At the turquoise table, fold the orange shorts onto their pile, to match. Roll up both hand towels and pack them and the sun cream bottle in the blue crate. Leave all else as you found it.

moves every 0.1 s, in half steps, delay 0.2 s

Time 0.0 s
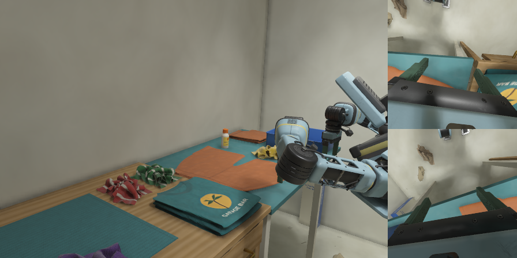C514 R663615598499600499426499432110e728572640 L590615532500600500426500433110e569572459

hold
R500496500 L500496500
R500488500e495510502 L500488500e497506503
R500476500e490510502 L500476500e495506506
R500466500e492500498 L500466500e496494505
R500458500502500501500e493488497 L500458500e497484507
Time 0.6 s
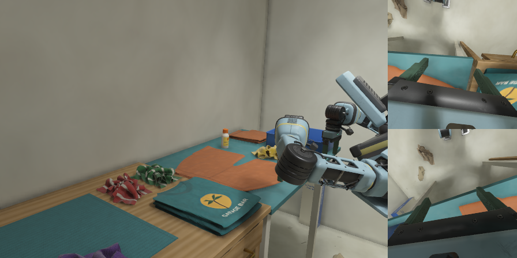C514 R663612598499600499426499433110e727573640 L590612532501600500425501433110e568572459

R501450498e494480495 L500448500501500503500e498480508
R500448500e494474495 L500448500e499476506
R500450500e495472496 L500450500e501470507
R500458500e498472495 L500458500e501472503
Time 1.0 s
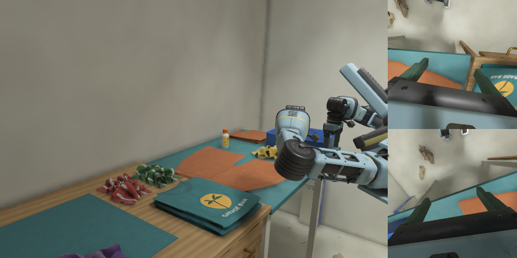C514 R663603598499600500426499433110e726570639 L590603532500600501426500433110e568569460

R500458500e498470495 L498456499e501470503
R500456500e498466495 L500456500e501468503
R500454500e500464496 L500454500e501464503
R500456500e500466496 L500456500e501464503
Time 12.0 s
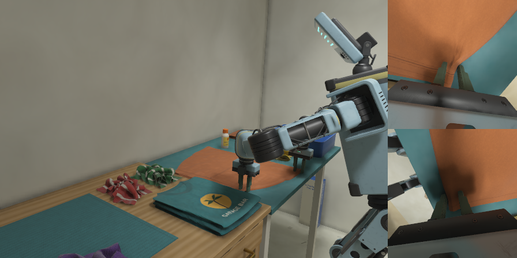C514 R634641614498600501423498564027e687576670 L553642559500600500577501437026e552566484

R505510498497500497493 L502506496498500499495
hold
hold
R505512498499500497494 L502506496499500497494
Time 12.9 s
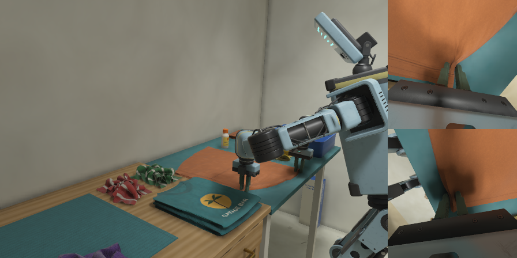C514 R634641614498600501423498564017e687576670 L553642559500600500577500437016e552566484

hold
hold
R505512498497500497496 L499506497500500500496
hold
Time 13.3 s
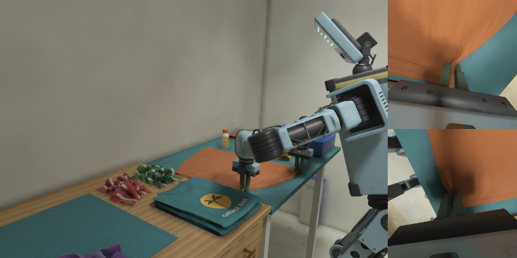C514 R633641614498600501423498564011e687576670 L553642559500600500577500436012e552566484

hold
hold
L499506497498500499495
L499506497498500499495
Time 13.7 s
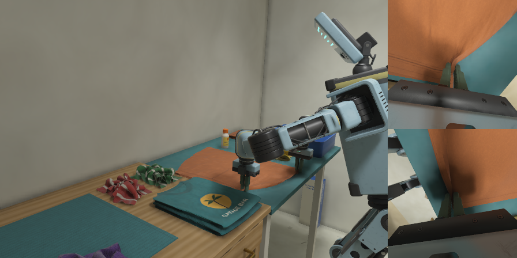C514 R633641614499600500423499564007e687576670 L553642559500600501577500436009e552566484

L499508497
hold
hold
L499508497500500500490
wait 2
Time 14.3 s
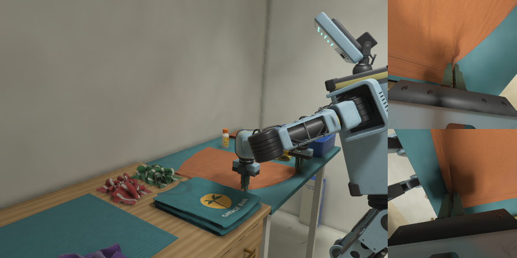C514 R633641614499600500423499564007e687576670 L554642559501600500577500436004e552566484

hold
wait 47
R501492503 L496496498497500501500
R497472507 L496484500
R488456512499500497495 L494474504
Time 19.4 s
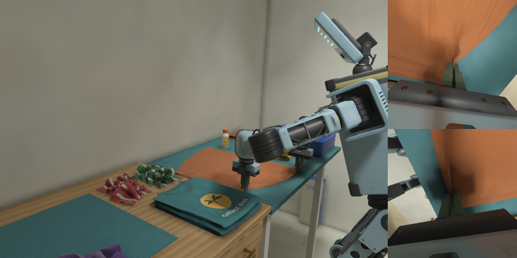C514 R634641614499600500423499564007e687576670 L554642559501600501577500436004e552566484

R486454511 L494472504
R485454513 L492474503
R484456515 L491474505
R482456516 L493476506
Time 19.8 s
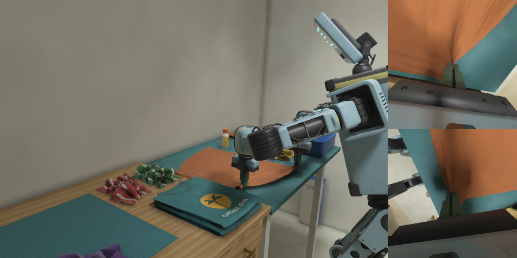C514 R631632616500600500423500564003e685572671 L552636560500600500577500436004e552564484

R482458516 L493478506
R482458516 L490478507497500501500
R479460517e489470506 L490478507
R478460519 L492478507501500503500
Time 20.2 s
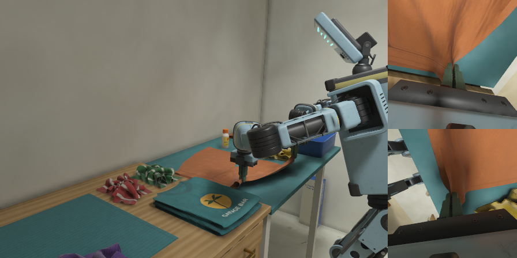C514 R627622620501600500423500564003e684567673 L550631561500600500577500436004e551562485

R478462519502500501500 L490480507
R476462520 L489480506503500503500e497486503
R473462521503498503500 L490480508
R472462522 L489482510503500503500
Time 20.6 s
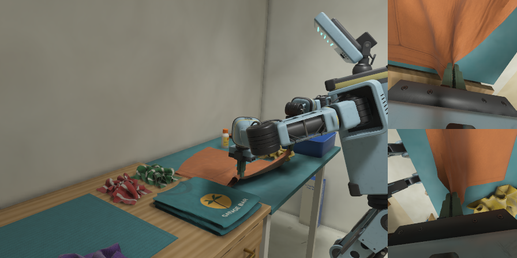C514 R623614623500600501423500564003e682561674 L548626563499600500577501436004e550560486

R471464524503500503500 L489482510
R470464526 L487482509503500503500
R469464525503500503500 L487482509
R466464526503500503500 L486482511503500503500
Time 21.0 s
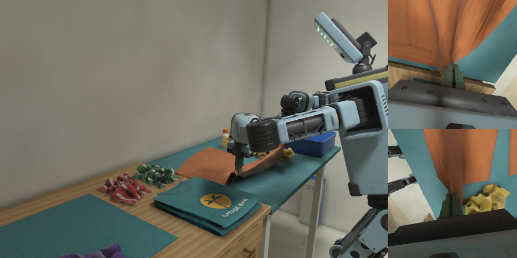C514 R616605628498600502423497563003e679556674 L546622565496600502577504436004e550558487

R465464528503500503500 L486482511503500503500
R465466528503500503500 L486484511503500503500
R464466530503500503500 L488486512
R462468531503500503500 L487486514501500503500
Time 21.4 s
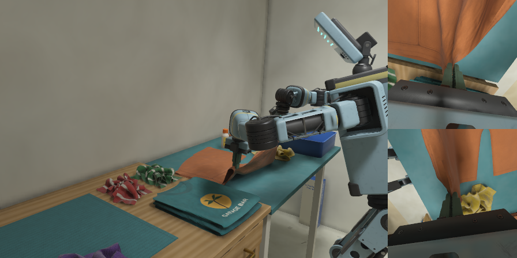C514 R609598634496600504423494563003e677552674 L543618567494600504577507437004e549557487

R463470529 L486486511503500503500
R476482518502500501500 L490492507
R493494506502500501500
L500500500
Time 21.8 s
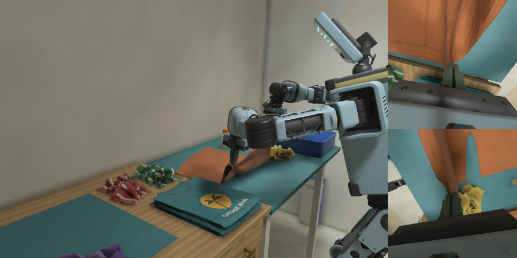C514 R601591641494600506423492563003e673548673 L540615570492600505577509437004e549556489

hold
hold
hold
hold
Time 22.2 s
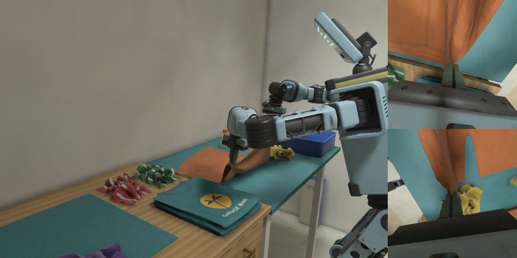C514 R601591641493600506423491563003e673547673 L540615570492600506577510437004e549556489

hold
hold
hold
hold
hold
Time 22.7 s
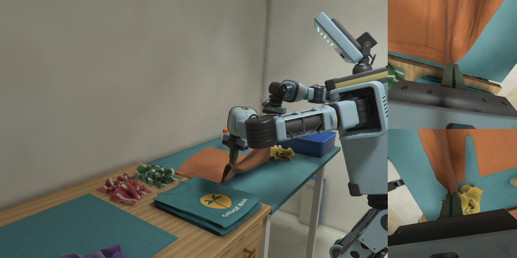C514 R601591641493600506423491563003e673547673 L540615570492600506577510437004e549556489

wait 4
B501500500
B509500500
B522500500
B537500500
B549500499
B557500499
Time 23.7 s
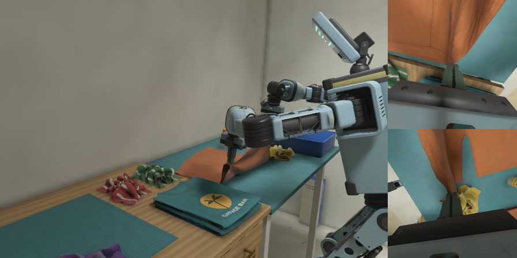C514 R595590645493600507423490563003e666547678 L534615575492599506577510437004e542556495

B561500500
B562500500
B560500499
B554500499
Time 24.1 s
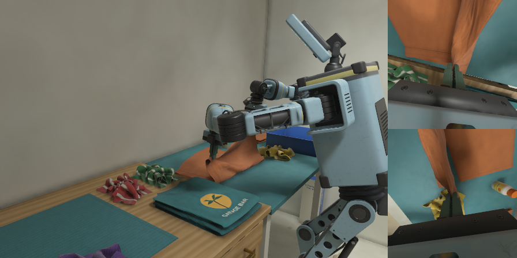C514 R578591660493600506423491563003e652547690 L516615589492600506577510437004e528556507

B545500500
B534500500
B520500500
hold
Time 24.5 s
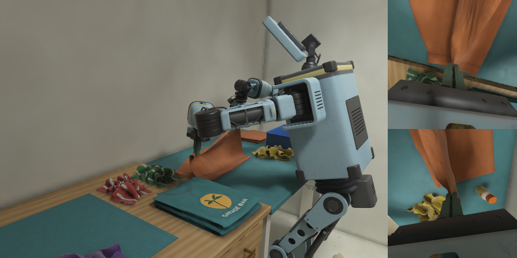C514 R560591675494600506423491564003e634547705 L499615604492600505577509437004e509556522

hold
B500500500
hold
hold
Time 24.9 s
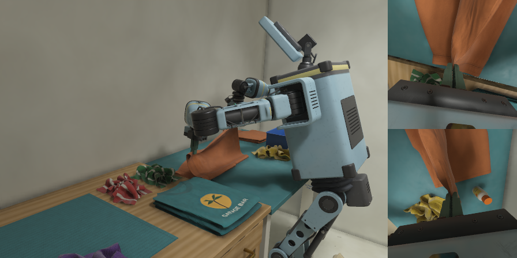C514 R559591676493600506423491563003e630547708 L497615605492600506577510437004e505556525

hold
hold
hold
hold
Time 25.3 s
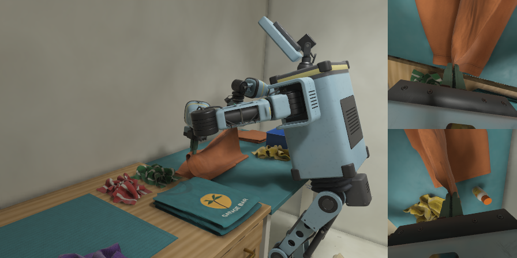C514 R558591677494600506423491564003e630547709 L497615606492600505577509437004e505556526

hold
hold
hold
hold
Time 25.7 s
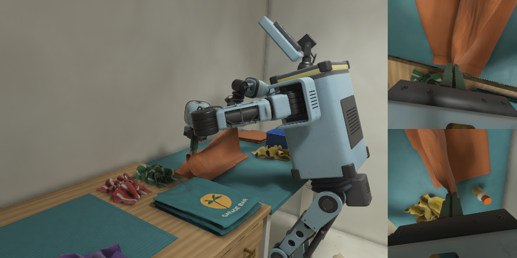C514 R558591677494600506423491563003e630547709 L497615606492600506577510436004e505556526

hold
hold
R485508513501500503500 L497502503
R470516526505500504500 L492504507502500501500
R462520531506500507500 L490508508
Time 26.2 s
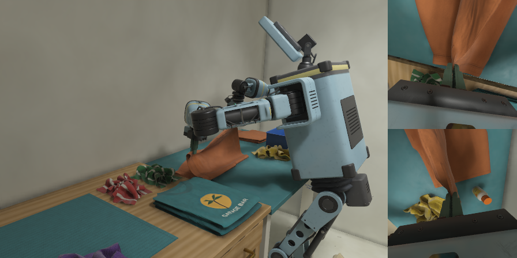C514 R558591677493600506423491563003e630547709 L497615606492600506577510437004e505556526

R463520529506500507500 L490508508501500503500
R467522529506500507500 L492508507501500503500
R468524527506500507500 L492510507503500503500
R469526525506500507500 L492510507
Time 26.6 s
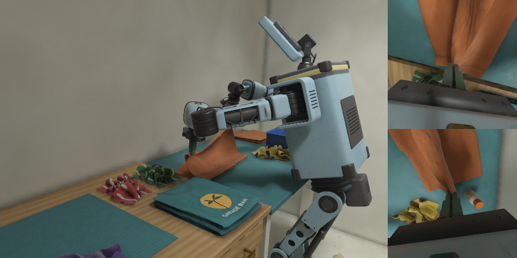C514 R549596684489599510424485563003e627549707 L494617608491599506577511437004e505557527

R469526525506500507500 L490512507502500501500
R470528526506500507500 L490512508502500501500
R471528524506500507500 L492514507
R472530522506500507500 L492514507501500503500
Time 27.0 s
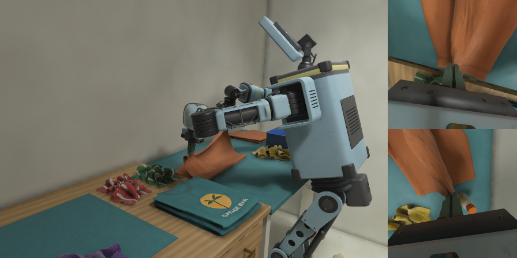C514 R543601689484598513425479563003e626551706 L493619609490599508577513437004e505557528

R472530522506500507500 L491514505503500503500
R473532521506500507500 L493514506
R476532520506500507500 L492514507
R476534520506498507500 L492516507502500501500
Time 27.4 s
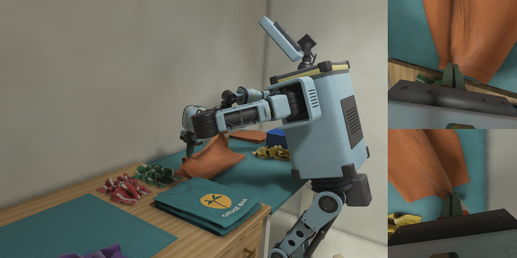C514 R536609694479596517426473562003e623554704 L491623611488599509576515437004e505559529

R478536519506500507500 L491516505503500503500
R478538519506500507500 L493518506
R479540517505500504500 L493520506501500503500
R479542517505500504500 L493522506501500503500
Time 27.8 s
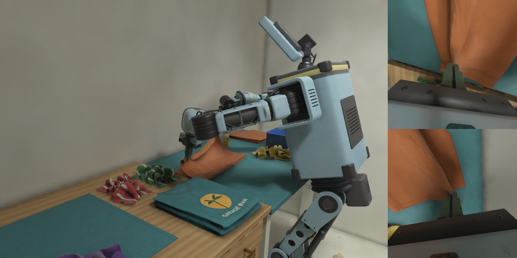C514 R532615697475595520427468560003e622557702 L489626612487599511576517437004e506561530

R480544515504500506500 L493524506
R483546514504500506500 L493524506504500502500
R483548514506500507500 L491524505
R483548512 L493526506501500503500
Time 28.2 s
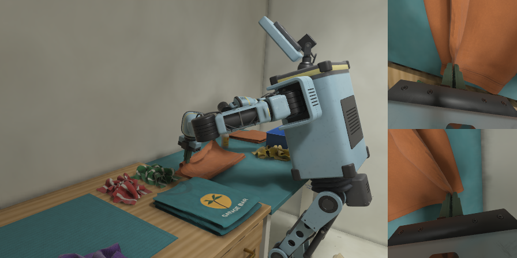C514 R527625701472593523428464559003e619561699 L488631613486598511576518437004e506563531

R486546511505500504500 L494526504501500503500e501506507
R491528509 L497516503
R497510503 L497504501
hold
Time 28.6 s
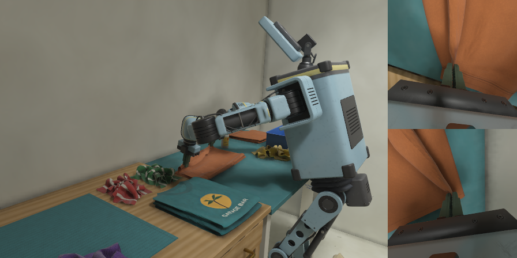C514 R524635703469591526429460558003e617567695 L487636614485598513576520438004e507565533

hold
hold
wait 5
R500502500497500497500 L497502501494500493500
R500504500494500493500 L497504503487500485500
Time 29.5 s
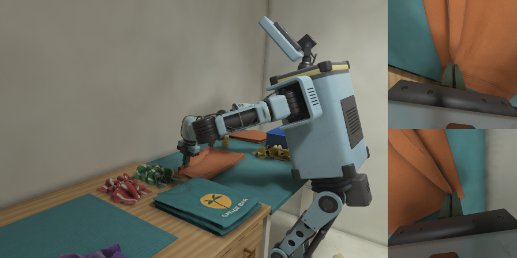C514 R524635703469591526430459558003e617567695 L487636615485598513576520438004e507565533

R500506500493500492500 L496506505484500482500
R500506500493500492500 L496506505484500482500
R500504500493500490500 L496504505486500483500
R500502500493500490500 L497502503486500483500
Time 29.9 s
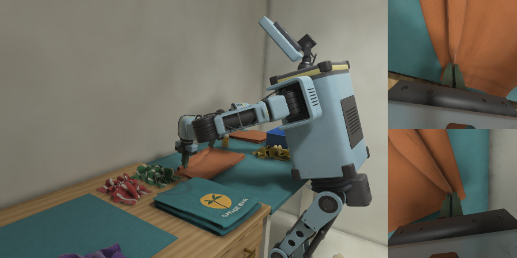C514 R524636703474594521427466560003e614567693 L486637615497600503577504436004e507565540

R498500499493500492500 L497502503486500483500
R497500501494500493510 L496502505485500484510
R497500503499500497506 L495500506493500492506
R495500506501500503513 L493500506502500501511
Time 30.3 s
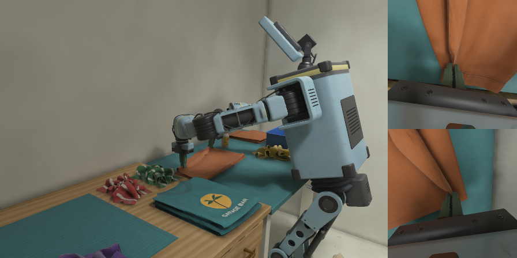C514 R524636703479596517426473561003e611566691 L485638616508599494577490437004e507566547

R492500507504500506500 L493498506506500507500
R490498508506500505515 L493500506506500507516
R489500510505500504500 L490500507506500507500
R489498510504500506500 L490500507506500507500
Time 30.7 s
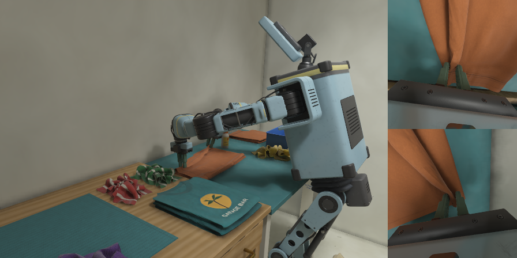C514 R522636705477596519426470561027e610566690 L484638617507600494577491437026e508566550

R486498511507500510500 L489500510507500510500
R485498513508500510500 L486500511507500510500
R484498515510500511500 L485498513507500508500
R482496516510500511503 L483498514509500509503
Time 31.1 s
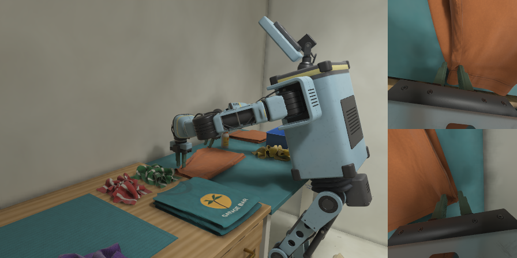C514 R519636707472593523428464559026e610566690 L481638619501600499577499436026e508566549

R482496516510500511500 L483498514508500510500e498492499
R483496514510500511500 L485496513507500510500e498492499
R486496511510500511500 L488494512507500508500e497496497
R490496507508500510504 L491494509507500508504
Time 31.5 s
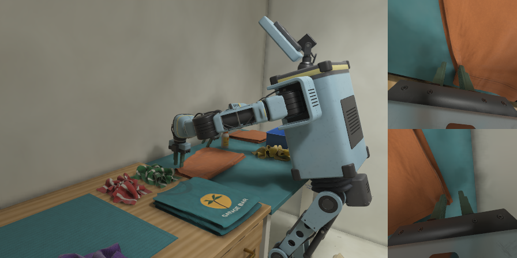C514 R516635710465589529431455557029e610566689 L478637622495600504577506436029e508565549

R493484501 L496484505506500507500
R496470494500500500503 L499472502503500503504
R499450484497500497500 L504458502501500503500
R499434478497500497504 L507444503501500503503
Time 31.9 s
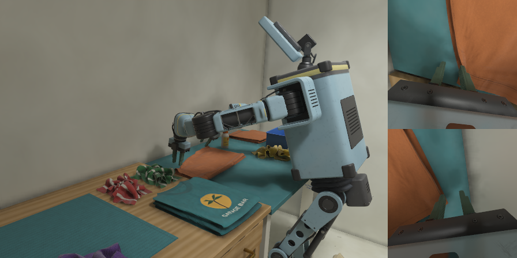C514 R514633711460586533434448554037e611567690 L476635623490599508576513437037e507564547

R502420472497500497500 L510434502
R504420471497500497500 L513432501502500501500
R502446481 L509456500
L503484499
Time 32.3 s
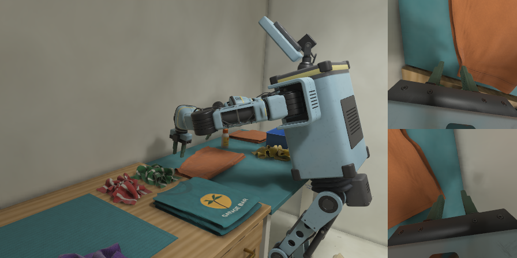C514 R514618706462587531433451555040e612560693 L478622624488599509576515437040e506560545

hold
hold
hold
hold
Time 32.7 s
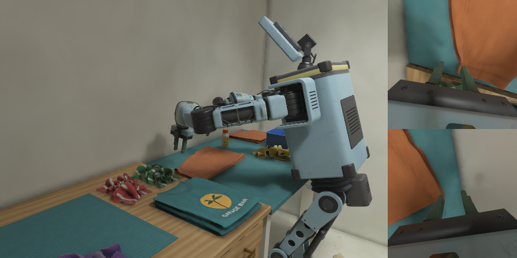C514 R514614705463587531433452556040e612557695 L479619624488599510576515437040e505558544

R495500487494512504500 L523502497498514504500e498494490
R490502473490524508503 L545502494498526508503e497494479
R489504466489528510500 L554502492498532510500e497496477
R489504466489528510500 L552502491498532510500
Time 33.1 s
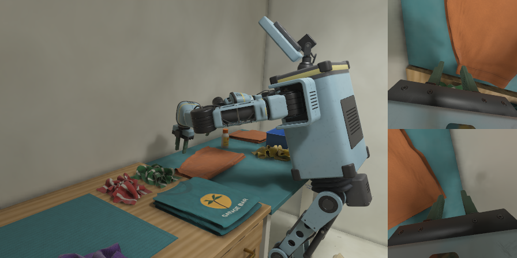C514 R514614703463588530437452561040e611557694 L482619624487599510571516432040e505557543

R490506469487530509500 L553502495496532509500
R490508469487530509500 L553504495497530507500
R490508469489528510500 L550504496497530507500
R490508469489528510503 L550506496498532510503
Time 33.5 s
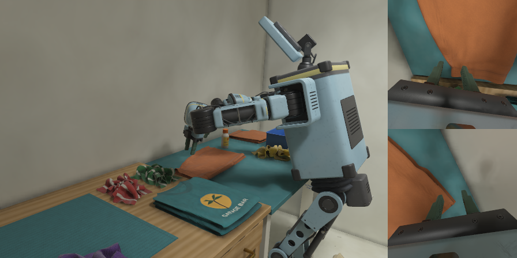C514 R511615695463588530458455579043e608560690 L495619622482598512550520416043e505557538

R490510469489528510500 L550506501498532510500
R492512470489530510500 L550508501496532509500
R492512470489528510500 L549508503496532509500
R491512472489528510500 L549508503498530508503
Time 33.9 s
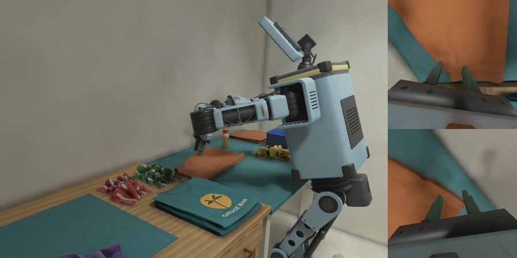C514 R510617689463588530476459588046e606562687 L504620622479597515530521407046e505558537

R491514472489528510500 L547508504498530508500e500498509
R492514470487528509504 L546508506496532509500
R491514472487528509500 L545506507496532509500
R493516473489530510500 L546508510498530508500
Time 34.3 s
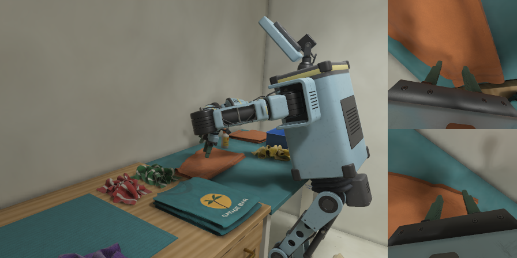C514 R508619683463588530499467594047e604564683 L514622623476595518506520402049e505559539

R493516473489528510500 L546512510496530509500
R493516473489528510500 L544514509493530510500
R492520474489528510500 L543516511493530510500
R493522473490528508500 L543520511493530510500
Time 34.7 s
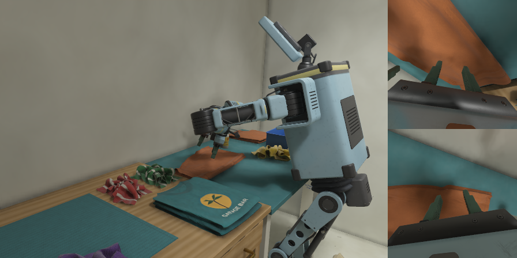C514 R506623676463588530524478594050e601568678 L526624625474594521479516403049e506560545

R493522473490528508500 L543524511493530510500e508506536
R493526473489526510500 L543526513493530510500e509506539
R494528475491526511500 L541528516493530510500e512510541
R496530476489528510500 L543530517493528510500e514514542
